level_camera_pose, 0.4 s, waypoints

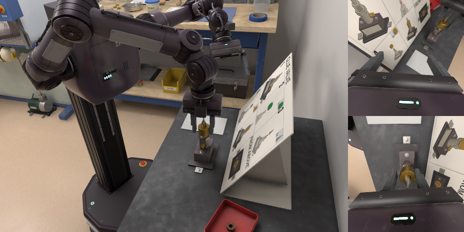R 52 556 670, 0 100 0, 97 0 -23, 43. L 167 489 880, 14 70 -70, -98 0 -19, 110. Base. Camera 670, -4 60 80, 100 7 0
R513639418500600500597500477043 L542622470514570430402500481110 B500500500

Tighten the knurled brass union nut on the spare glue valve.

R513639417500600500600500503043
